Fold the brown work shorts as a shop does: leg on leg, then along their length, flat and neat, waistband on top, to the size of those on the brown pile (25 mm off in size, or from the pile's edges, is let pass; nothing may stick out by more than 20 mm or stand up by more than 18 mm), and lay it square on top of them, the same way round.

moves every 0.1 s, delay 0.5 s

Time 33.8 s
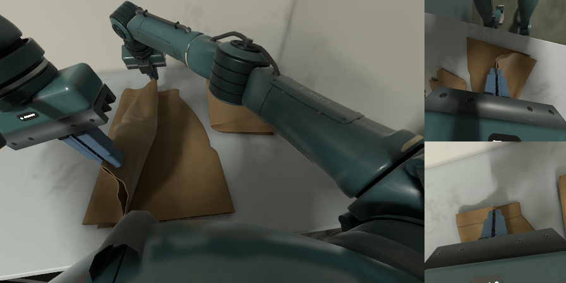C549 R449584398495588547599500511004e509540323 L463559291524597502404524490002e381520265 E480549

R502505501501500503500 L522516503500500504500
R502504501501500503500 L522516503500500504500
R501505500501500503500 L521518502499500505500
R502506501501500503500 L520519503499500505500
R501506501501500503500 L519519503499500505500
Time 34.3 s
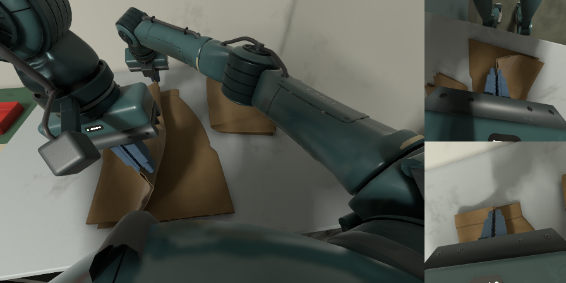C549 R450586399492587549599504510004e514543326 L474565292517599502402517490002e392518276 E480549

R501505501501500503500 L518519502500500505500
R501506500 L517519502500500505500
R501506500501500502500 L516520502500500504500
R502506501501501503500 L515519502499500504500
R502506501 L514519502499500504500
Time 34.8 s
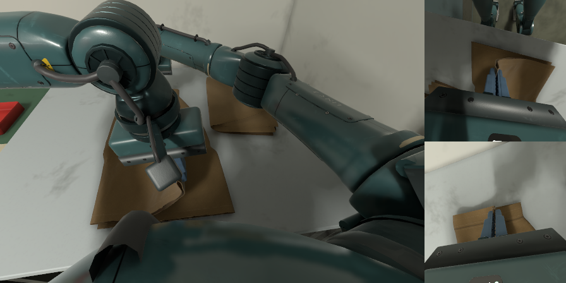C549 R451588399487585550599509511004e519546328 L485575294508600500401508489002e407519285 E480549

R501506500500500503500 L512518501500500504500
R500505500 L510517501500500504500
R501504500500500502500 L509516501500500504500
R500504500501500502500 L508515501499500503500
R500504500501500502500 L507513501500500502500
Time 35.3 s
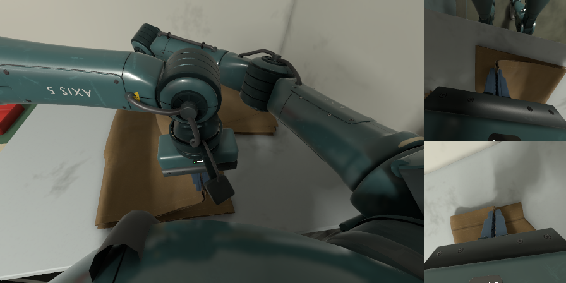C549 R452591399484584552599513510004e523549329 L493585295500600499401500490002e420522291 E480549

R500504500 L505511501500500502500
R501502500500500501500 L503507500
R500501500
hold
hold
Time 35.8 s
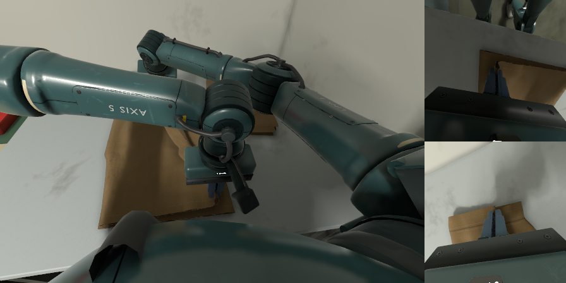C549 R452594399481583553598517510004e525551329 L498594295493600499401493489002e429525294 E480549

hold
hold
R500500500499500503500 L500500500500500501500
R500499500498500507500 L500500499500500502500
R501499501497499511500 L501500499499500503500
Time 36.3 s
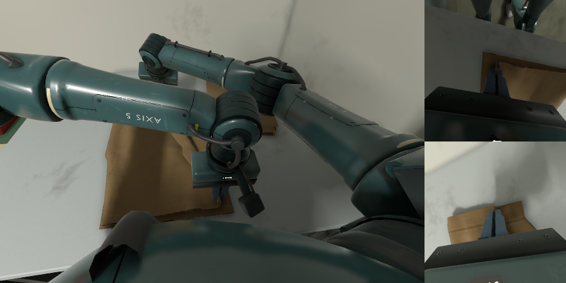C549 R452595399480583553598517510004e526551329 L500596295492600499401492489002e430526294 E480549

R501499500497499512500 L501500499499500503500
R500500500497499514500 L501500499499500503500
R499499500496499515500 L500500499500500504500
R500499500496499516500 L501500499500500504500
R500498500496499516500 L501500499499500504500
R500498499496499516500e519511499 L501500499499500503500
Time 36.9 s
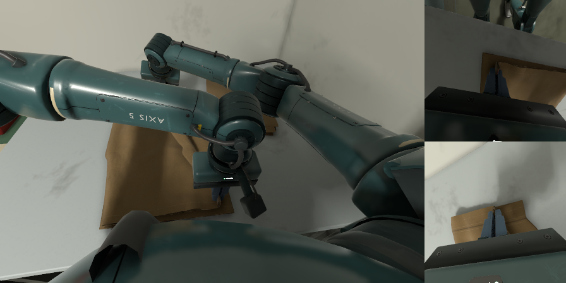C549 R453594400470581550595529510004e532554330 L500596295489599499401489490002e432525294 E480549

R500498499496498515500 L501500499500500503500
R501498500497499514500 L501500499500500503500
R500499500497499513500 L500500499499500503500
R500499500497499511500 L500500499499500503500
R500499500498499509500
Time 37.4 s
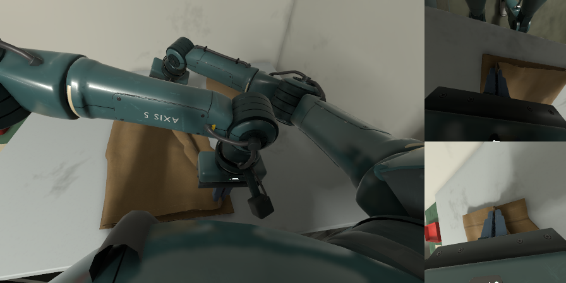C549 R453593400448573545584554509004e542561330 L500597295482598498402482490002e437525294 E480549

R500500500499500505500 L501500499500500501500
hold
hold
hold
hold
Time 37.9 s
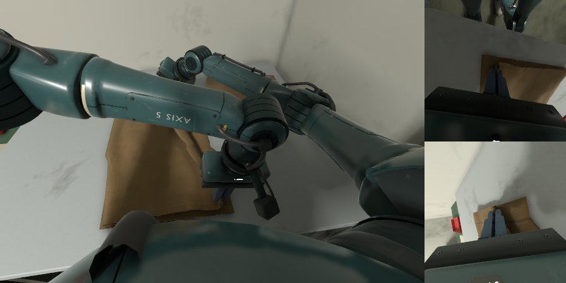C549 R453592400431560540568573507004e547566329 L500596294477597498403476490002e440524294 E480549

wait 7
R500500500500500500528 L500500500500500500540
L500500500500500500540
L500500500500500500540
L500500500500500500536
hold
hold
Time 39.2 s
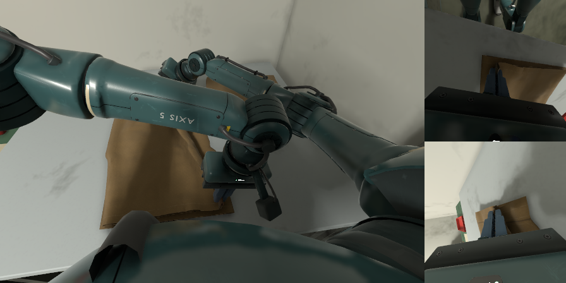C549 R453592400430559540567574507004e547566328 L500596294476597498403476490002e440524294 E480549

hold
hold
hold
hold
hold
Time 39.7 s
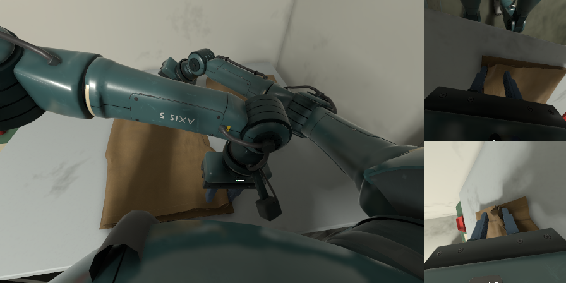C549 R453592400430559540567574507032e547566328 L500596294476597498403476490046e440524294 E480549

R502499500 L500498500
R505498500500500499500 L501497500
R508497500 L502495501500500499500
R509495500500500499500 L502493501500500498500
R511493499500500498500 L501492501500500498500
R512491498500500497500 L501491500500500498500
R512490497 L501488500500500498500
R512489496501500498500 L500487501501500497500
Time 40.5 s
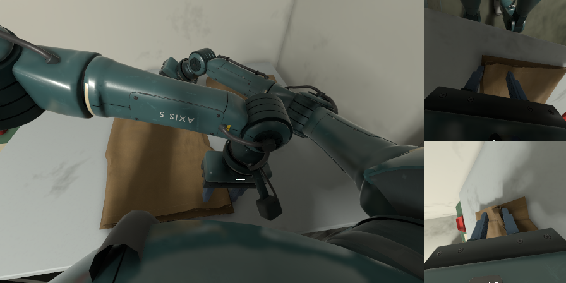C549 R455592400431560540567574507032e549566329 L500596294476597498403476490050e440524294 E480549

R512487495500499496500 L499486501501500497500
R511486494499499493500 L498485501500500496500
R510485492499499491500 L495483502500500495500
R510483491498498489500 L490482504501500494500
R510482491497497488500e498478506 L485481505501500494500
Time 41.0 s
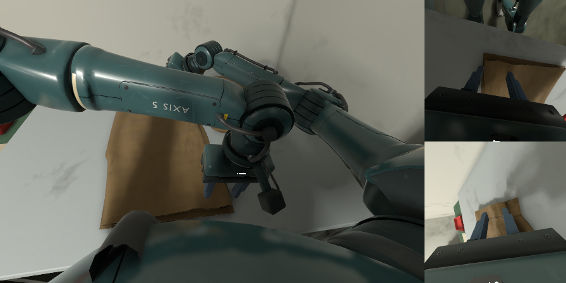C549 R461588398433562540570571507032e555564329 L501590295480598498402480490050e437521294 E480549

R508481490497497488500e496476506 L481481506500500494500
R508481490498498489500 L479482506500500495500
R507482489498498490500 L479483506501500495500
R506484490498498491500 L481484506501500496500
R504486492498498492500 L483486505500500497500
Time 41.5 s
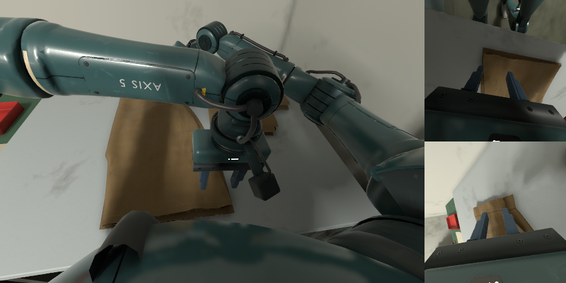C549 R466579394442572537579560507032e556556331 L498582296489599499401489490050e427518292 E480549

R503490495498499495500 L488491503500500498500
L494496501
R500499499
hold
R500500500500500500488 L500500500500500500520
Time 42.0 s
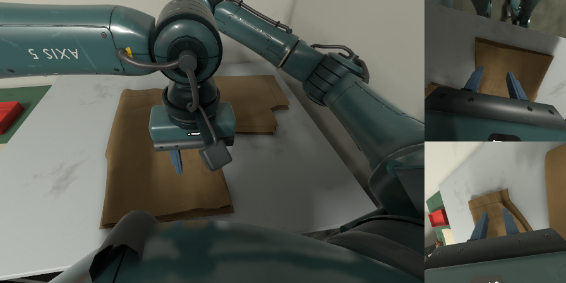C549 R470570389455584531589545509032e554546333 L488572299499600500401499490050e413516287 E480549

R499501502501500499500 L498500502500502500500
R496503503502500498500 L494500504500505500500
R494505504502500497500 L490501505500508500500
R494506506502500497500 L488501506500510500500
R494507506503501497500 L486500507500511500500
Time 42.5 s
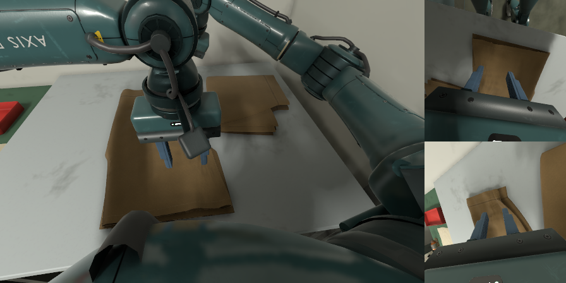C549 R470568388457585530590542509032e553545333 L485570300500600500401500490051e411516287 E480549

R493507506503501496500 L485500508500512500500
R492507507503501496500 L484500508500513500500
R492507507504501495500 L483500509500514500500
R493508507504501495500 L482500509500514500500
R492508507504500495500 L481500509500515500500
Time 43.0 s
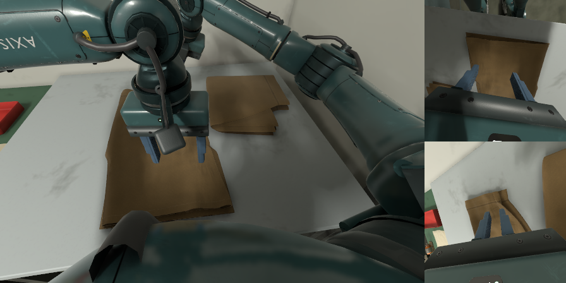C549 R467571390461586533592538510020e549545334 L480571303500600500400500505070e407518285 E480549

R491509508504501495500 L481500510500516500500
R492509508504501495500 L480500511500517501500
R492509506504501495500 L479500511500517501500
R493509506504501494500 L478500511500517500500
R493509506505501494500 L478500511500518500500
